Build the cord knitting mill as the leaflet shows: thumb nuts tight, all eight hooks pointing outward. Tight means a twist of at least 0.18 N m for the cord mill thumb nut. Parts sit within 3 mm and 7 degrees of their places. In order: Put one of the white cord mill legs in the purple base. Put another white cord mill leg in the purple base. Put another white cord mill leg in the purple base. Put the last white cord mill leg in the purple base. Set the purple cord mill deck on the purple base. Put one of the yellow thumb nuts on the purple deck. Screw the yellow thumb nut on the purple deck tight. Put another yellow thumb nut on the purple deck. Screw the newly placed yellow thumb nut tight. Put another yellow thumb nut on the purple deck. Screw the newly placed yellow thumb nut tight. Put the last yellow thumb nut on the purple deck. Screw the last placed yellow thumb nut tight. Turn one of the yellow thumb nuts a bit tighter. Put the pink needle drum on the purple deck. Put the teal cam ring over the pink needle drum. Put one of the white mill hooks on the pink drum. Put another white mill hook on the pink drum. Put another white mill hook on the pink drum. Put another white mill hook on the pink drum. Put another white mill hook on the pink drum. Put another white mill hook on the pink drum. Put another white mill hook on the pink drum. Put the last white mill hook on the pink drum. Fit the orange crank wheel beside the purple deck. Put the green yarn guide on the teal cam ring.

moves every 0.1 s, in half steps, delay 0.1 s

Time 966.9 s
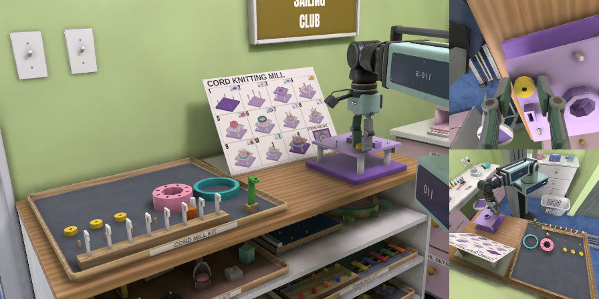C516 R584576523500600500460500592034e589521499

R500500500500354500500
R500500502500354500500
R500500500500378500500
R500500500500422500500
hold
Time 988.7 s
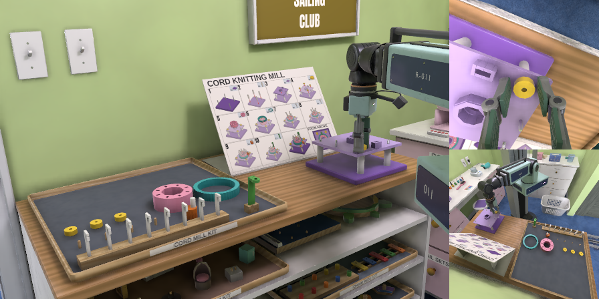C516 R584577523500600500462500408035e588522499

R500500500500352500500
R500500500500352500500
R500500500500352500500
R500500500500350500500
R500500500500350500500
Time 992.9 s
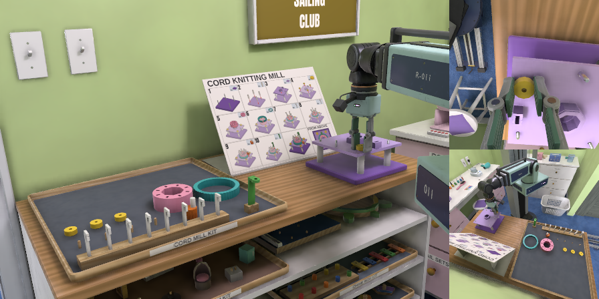C516 R584578523500600500446500584024e588522499

R500508500500650500500
R500508500500650500500
R500508500500650500500
R500508500500650500500
R500508500500648500500
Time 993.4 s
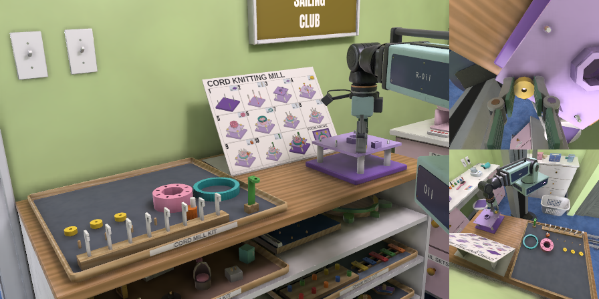C516 R584578523500600500546500589024e588522498

R500508500500646500500
R500508500500642500500
R500508500500638500500
R500508500500630500500
R500508500500622500500
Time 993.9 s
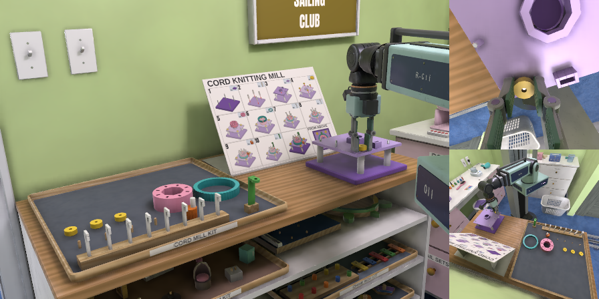C516 R584578523500600500600500501024e588522498

R500508500500614500500
R500508500500608500500
R500506500500600500500
R500506500498594500500
R500506500498586500500
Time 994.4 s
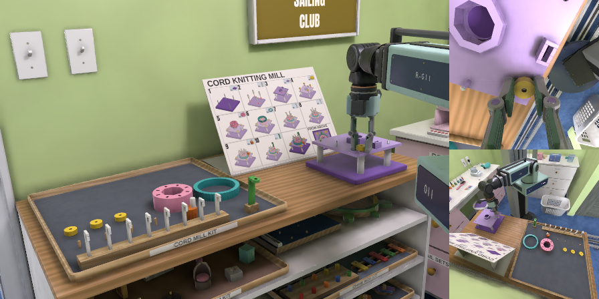C516 R584578523500600501573500432024e588522498

R500506500498578500500
R500506500500570500500
R500506500498564500500
R500506500498556500500
R500506500500548500500
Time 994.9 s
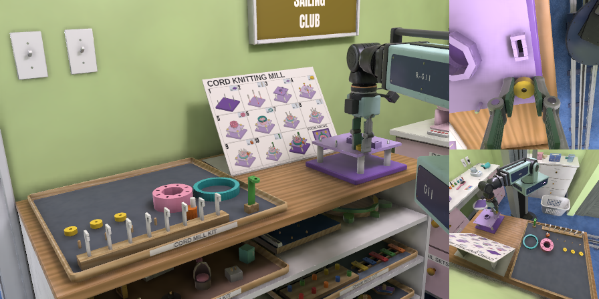C516 R584578523500600500532501405025e588522498

R500506500500534500500
hold
hold
hold
hold
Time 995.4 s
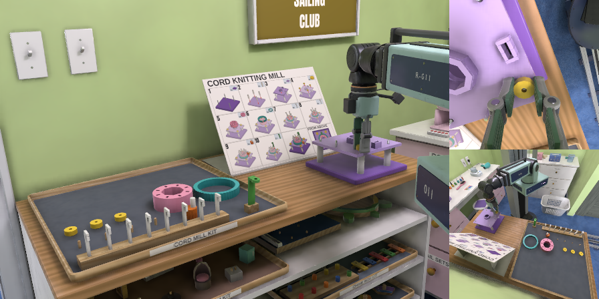C516 R584578523500600501515501401024e588522498

R500502500500504500512
R500498500
hold
hold
hold
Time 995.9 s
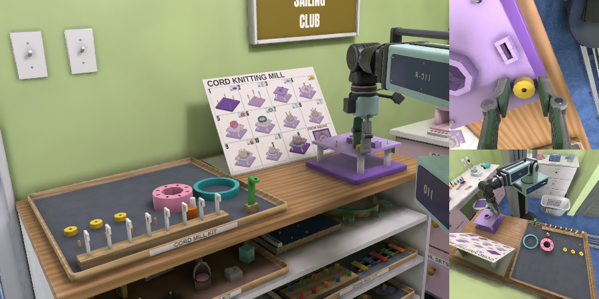C516 R584578523500600500514501401037e588522498

R500496500
R500478500
R498458500
R483436494500498500500
R461430485498494500500
R425450475498488500500
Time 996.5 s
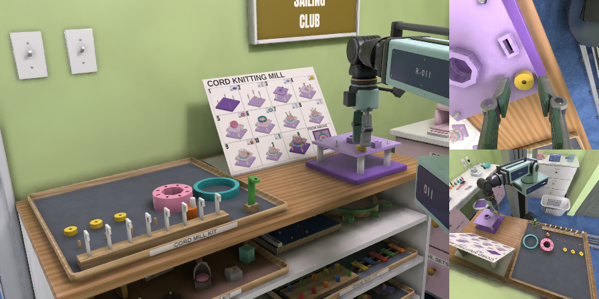C516 R583572523500600501514501401037e588517498

R394478465500482500500
R368504455500478500500
R353514449500476500500
R347518448500476500500
R345518448500476500500
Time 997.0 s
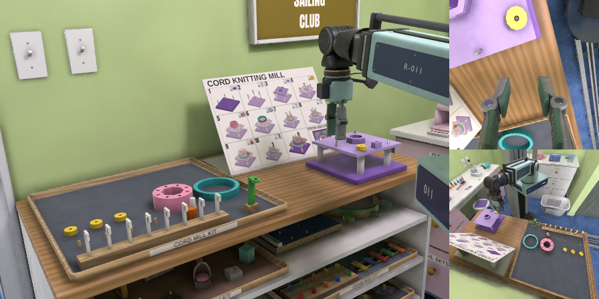C516 R562567516500600500525500403037e571513493

R344518446498476502500
R344518446498474502500
R344518446498474502500
R342518446500474502500
R342518446500476502500
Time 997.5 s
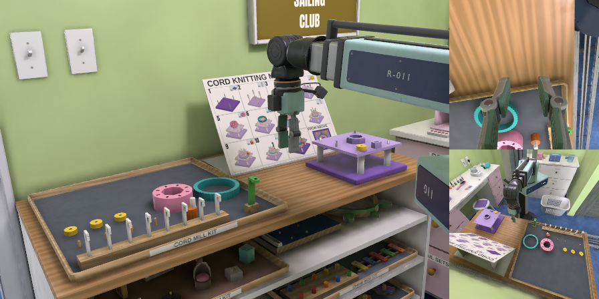C516 R530570505501600500542500409037e545516485

R342520446500476502500
R343520448498476502500
R343518448498474502500
R343518448498474500500
R344518446500474500500
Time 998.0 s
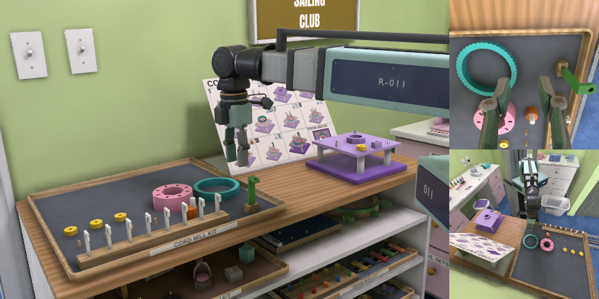C516 R495574493500600500559500419037e511519477

R344518446500476500500
R344518446500476502500
R345518448498476502500
R345520448498476502500
R347518448498476502500
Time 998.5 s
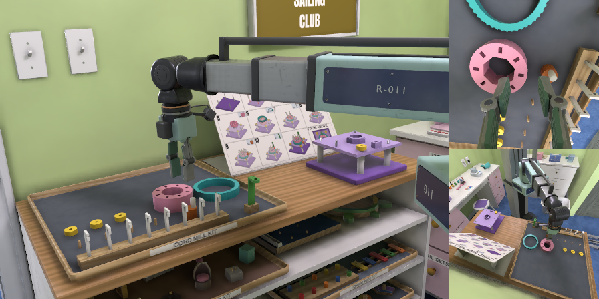C516 R466578484501600501571500429037e487522471

R353520449500476500500
R375534458500480500500
R402550466500484500500
R441556480
R470552488
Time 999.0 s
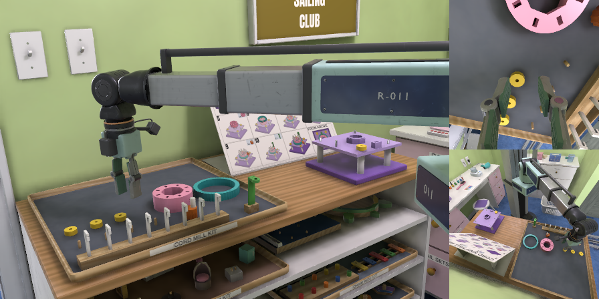C516 R436585474501600501581500442037e458529464

R489534496498498502500
hold
R500506500
hold
hold
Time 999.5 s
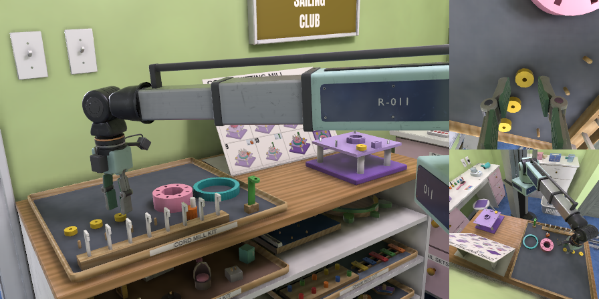C516 R434590473500600500582500443037e457533464

R500512500
R502524500
R502532500
R500530500
R500520500
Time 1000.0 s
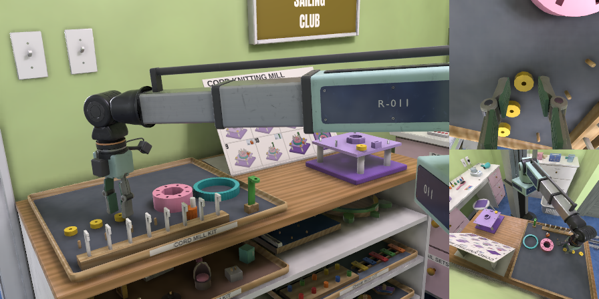C516 R434594473500600500582500443037e457536464

hold
R500504500
hold
hold
R500500500500500500464
hold
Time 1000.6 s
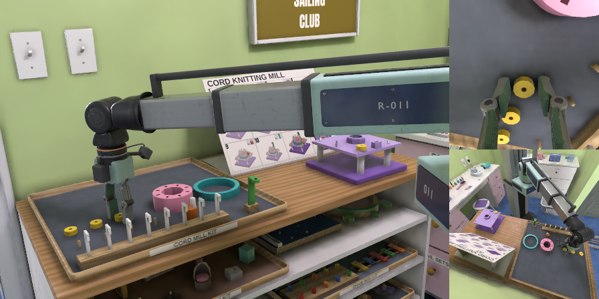C516 R434596473500600500582500443037e457537464

hold
hold
hold
hold
R500488500
R500468500
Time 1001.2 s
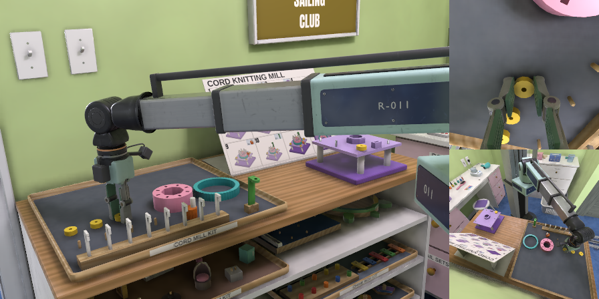C516 R434596473500600500582500443024e457537464

R505440503500498500500
R513416506500492500500
R537412515500478500500
R570428524500460500500
R605454537500440500500
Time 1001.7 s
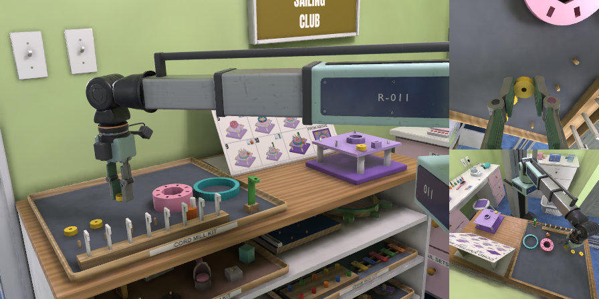C516 R437582474500600500586500449024e459527464

R630472547500424500500
R645480553502414500500
R652482556502410498500
R652484556502408498500
R652486556500408498500
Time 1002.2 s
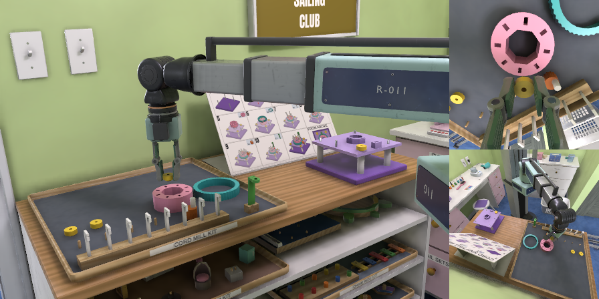C516 R465576484499600500600501502024e484521471

R652486556500406500500
R654484556500408500500
R654484556502408500500
R654484556502408498500
R654484556502406498500
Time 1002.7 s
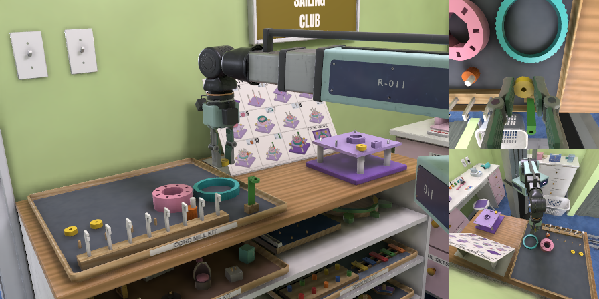C516 R496573496499600500578501562024e513518479

R652484556502406498500
R652484556502408498500
R652484556502408498500
R654484556500408498500
R654484558500408498500
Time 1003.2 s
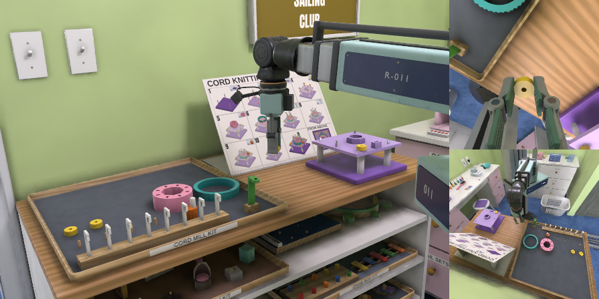C516 R528570507499600500523500597024e540516487

R652484558500408500500
R652484558502408500500
R654484558502408498500
R654484558502406498500
R654486558502406498500
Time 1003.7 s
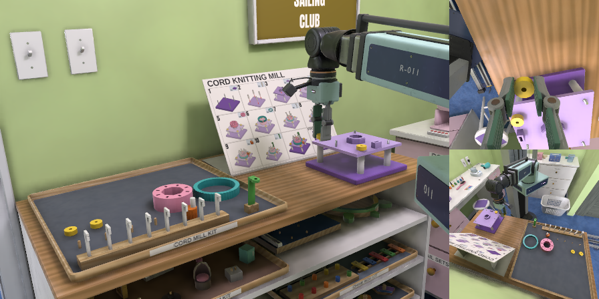C516 R560567519499600500459500591024e567513495

R652486558502406498500
R652484556502408498500
R648484557502410498500
R639490552500418498500
R622500547500428498500
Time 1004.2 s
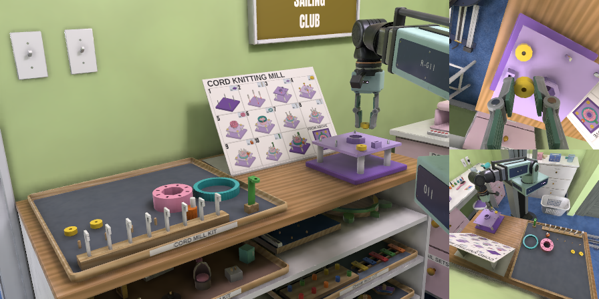C516 R591563530499600500412499547024e592511504

R592514535500444498500
R558528524500464498500
R528530514
R511522506
R503510504502498500500
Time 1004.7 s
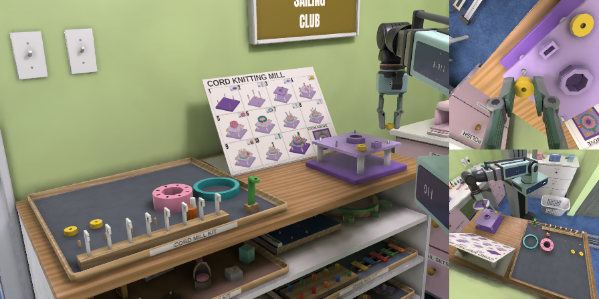C516 R606567536500600500402500518024e606513511

hold
hold
R500500500
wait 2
R500516500
R498532500
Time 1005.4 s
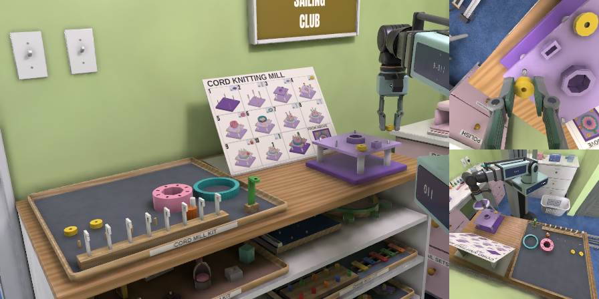C516 R606568536500600500402500517024e606514511

R498540500
R498538500
R500530500
R500522500500508498500
R500514500500546500500
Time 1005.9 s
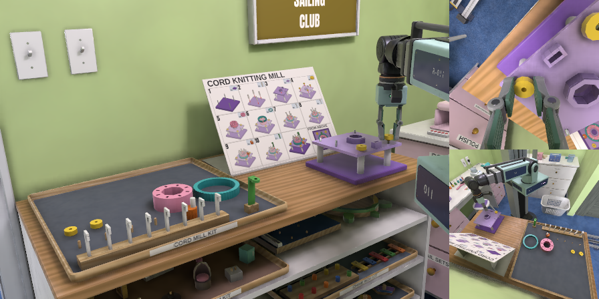C516 R606575536500600500402500518024e606519511

R500506500500592500500
R500502500500628500500
R500502500502642500500
R500502500502648500500
R500502500502648500500
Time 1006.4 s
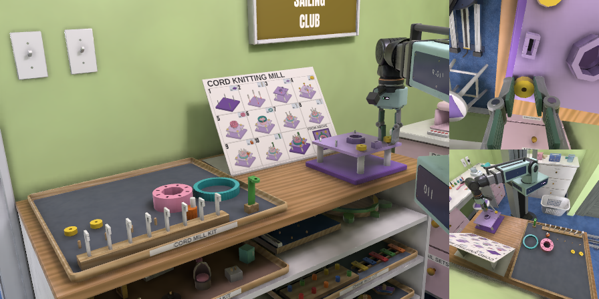C516 R606576536501600500437500578024e606521511

R502502500502650502500
R502502500502648500500
R502502500502650500500
R502502500502648500500
R500502498502650500500
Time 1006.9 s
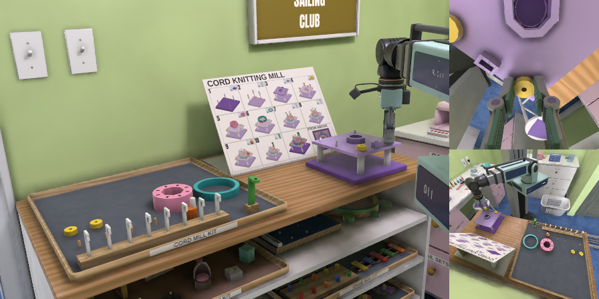C516 R606576536500600500537500593024e606521511

R500502498502648500500
R500502498502650500500
R502502498502650500500
R502500498500650500500
R500500498500648500500
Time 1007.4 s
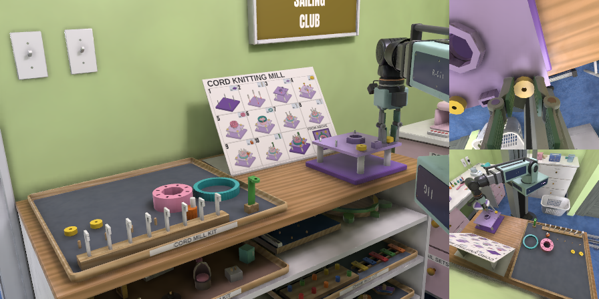C516 R606576536500600500599500513024e606521511

R500500498500648500500
R500500498500648500500
R500500498500650500500
R500500498500650500500
R500500498500650500500
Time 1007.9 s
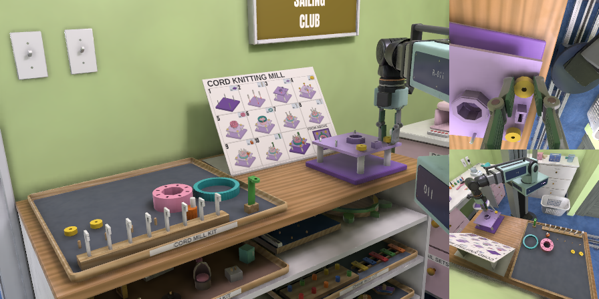C516 R606576536500600500560500420024e606521511

R500500498500648500500
R500500498500648500500
R500500498500648500500
R500500498500650500500
R500500500500650500500
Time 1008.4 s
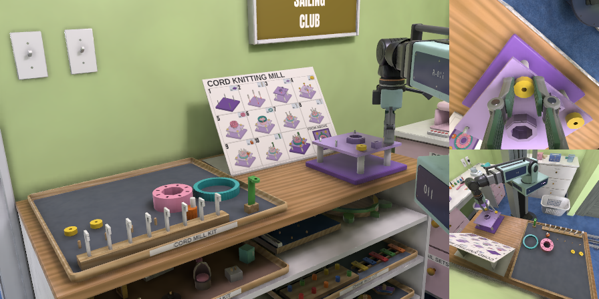C516 R606576536500600500460500408024e606521511

R500500500500650500500
R500500500500642500500
R500500500500602500500
R500500500500556500500
hold
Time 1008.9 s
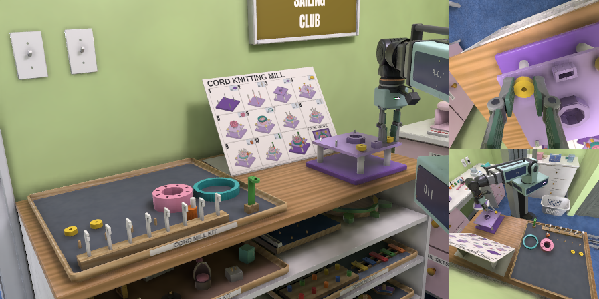C516 R606576536500600500402500480024e606521511

hold
hold
hold
R500500500500500500510
hold
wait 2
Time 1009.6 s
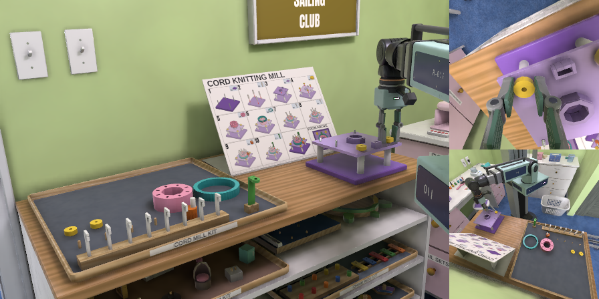C516 R606576536500600500402500482033e606521511

hold
hold
R500500500500476500500
R500500500500432500500
R500500500500390500500
R500500500500364500500
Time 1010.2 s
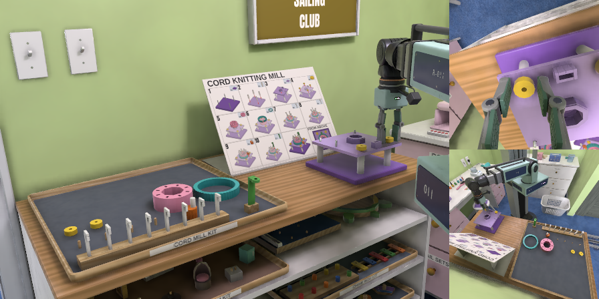C516 R606576536500600500407500463034e606521511

R500500500500356500500
R500500500500354500500
R500500500500354500500
R500500500500354500500
R500500500500354500500
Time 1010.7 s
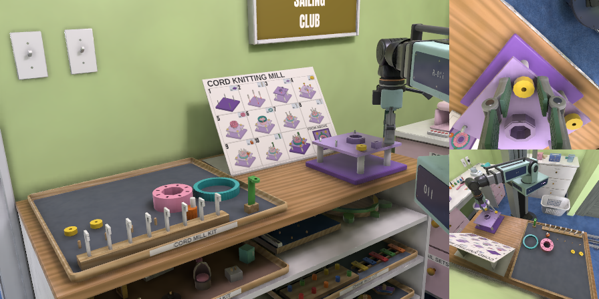C516 R606576536500600500493500400034e606521511

R500500500500354500500
R500500500500354500500
R500500500500354500500
R500500500500354500500
R500500500500354500500
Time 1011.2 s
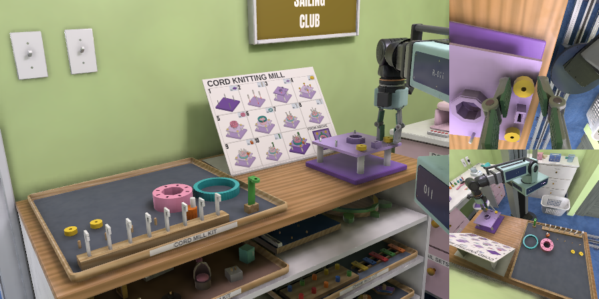C516 R606576536500600500576500435034e606521511

R500500500500354500500
R500500500500354500500
R500500500500354500500
R500500500500354500500
R500500500500354500500
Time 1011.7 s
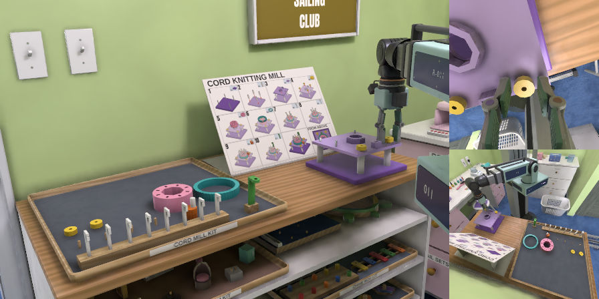C516 R606576536500600500590500543034e606521511

R500500500500354500500
R500500500500354500500
R500500500500354500500
R500500500500354500500
R500500500500354500500
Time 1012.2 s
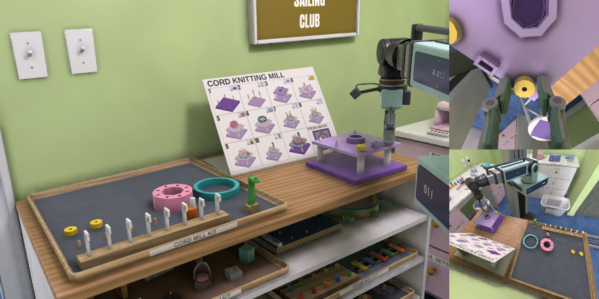C516 R606576536500600500509500600034e606521511

R500500500500354500500
R500500500500352500500
R500500500500352500500
R500500500500354500500
R500500500500380500500
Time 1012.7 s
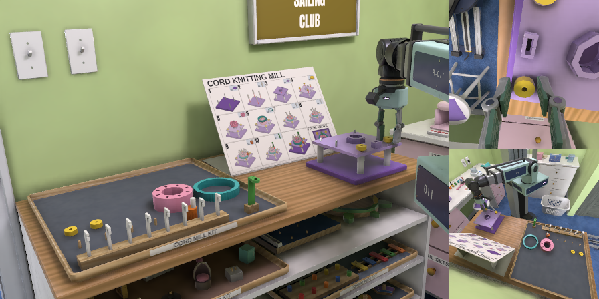C516 R606576536500600500418500558034e606521511

R500500500500424500500
R500500500500464500500
hold
hold
hold
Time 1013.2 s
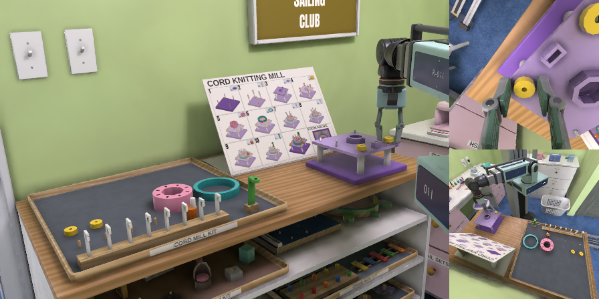C516 R606576536500600500404500527034e606521511

R500500500500500500466
hold
hold
hold
R500500500500508500500
R500500500500546500500
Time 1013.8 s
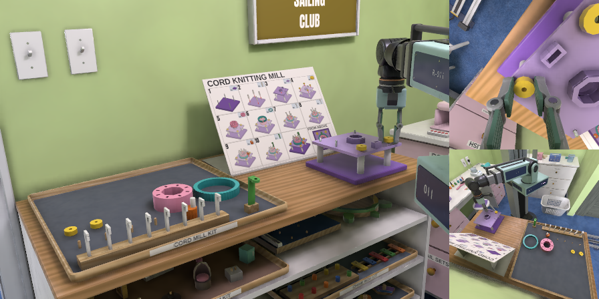C516 R606576536500600500404500527026e606521511

R500500500500592500500
R500500500500626500500
R500500500500640500500
R500500500500644500500
R500500500500646500500
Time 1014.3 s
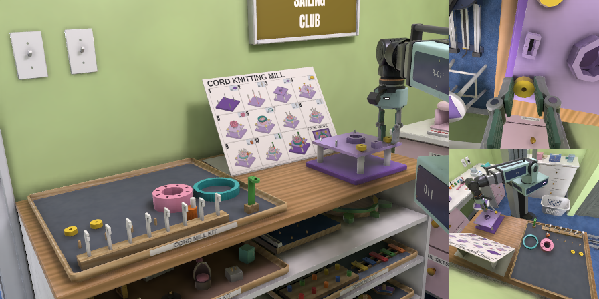C516 R606576536500600500436500577026e606521511

R500500500500646500500
R500500500500648500500
R500500500500646500500
R500500498500646500500
R500500498500646500500
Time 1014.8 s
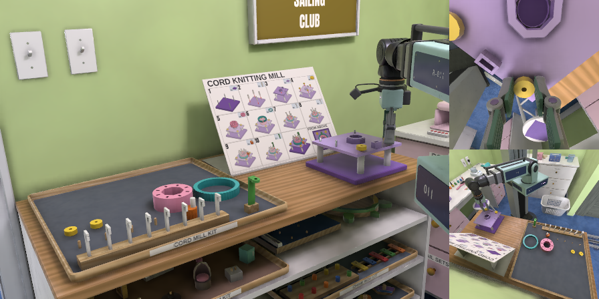C516 R606576536500600500543500590026e606521511

R500500498500646500500
R500500498500648500500
R500500498500646500500
R500500498498646500500
R500500498498646500500
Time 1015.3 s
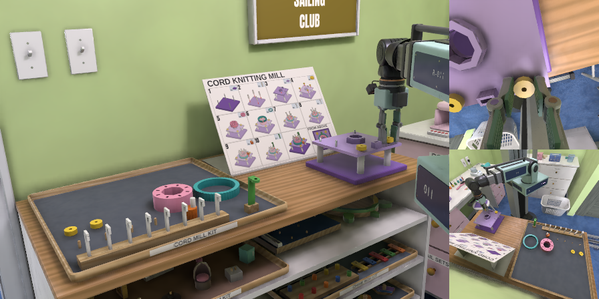C516 R606576536500600500598500518026e606521511

R500500498498646500500
R500500498500648500500
R500500498500646500500
R500500498500646500500
R500500498500646500500
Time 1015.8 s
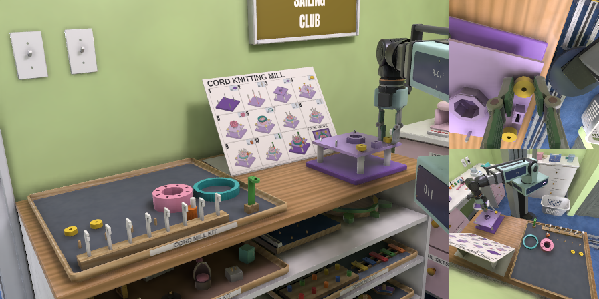C516 R606577536500600500565500424026e606521511

R500500500500646500500
R500500500500646500500
R500500500498646500500
R500500500498648500500
R500500500500648502500
